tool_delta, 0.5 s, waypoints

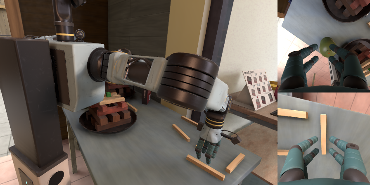R 282 409 484, 0 100 0, -71 0 -71, 27, tips 19 -22 131, 19 22 131, -19 22 131, -19 -21 131. L -397 202 1098, 0 100 0, 96 0 -29, 27, tips 18 21 131, 19 -22 131, -19 -22 131, -19 22 131. Base. Camera 1321, 2 32 95, 100 -5 0

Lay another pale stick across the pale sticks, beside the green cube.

R501500548500500500499t500500500i500500500m500500500r500500500 L500500500500500500501i500500500m500500500r500500500 B500500500
